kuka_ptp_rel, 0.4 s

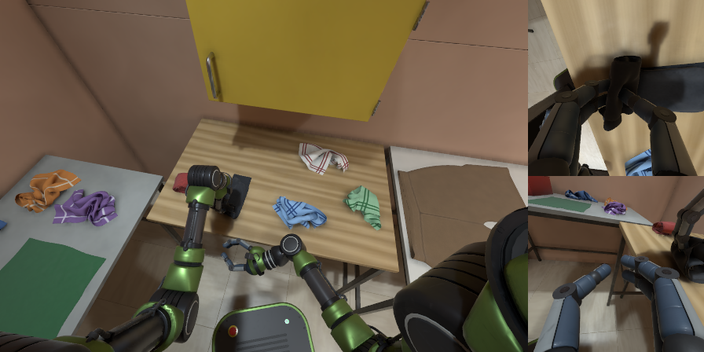R joints -18 -17 95 72 -80 -13, 367 80 800, 48 85 -21, 87 -42 26, 14, tips 0 -16 145, 12 15 147, -12 15 147. L joints -16 10 100 10 -80 161, 532 82 826, -12 9 -99, 80 -57 -15, 8, tips 0 11 144, 12 -13 147, -12 -14 146. Torso joints 600. Base. Head -9 54. Camera 104 -11 1595, 57 -9 -81, -15 -99 0

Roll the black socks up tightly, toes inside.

L: PTP_REL {A1 -2.11, A2 8.41, A3 -11.94, A4 -4.53, A5 -8.52, A6 1.72}
L: GRIP(0.0)
L: SET_index({index_x 0.0, index_y 1.0, index_z -0.4})
